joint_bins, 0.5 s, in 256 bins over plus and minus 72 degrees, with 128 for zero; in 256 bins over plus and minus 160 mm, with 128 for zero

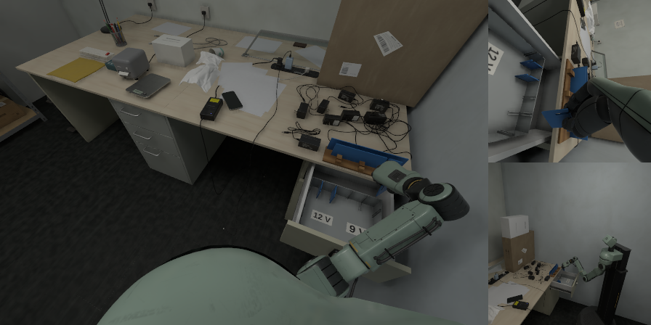R joints 80 30 93 39 -88 -95, 319 -634 234, 14 -61 -78, 98 22 0, 0, tips 19 46 148, 31 63 150, 8 65 149, -13 52 68. Torso joints 462. Base. Head -18 52. Camera 102 -23 858, 59 -19 -79, -31 -95 0

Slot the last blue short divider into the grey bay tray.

133 134 112 143 112 97 0 128 128 128 128 128 128 128 128 128 128 128 128 128 128 128 128 128 128
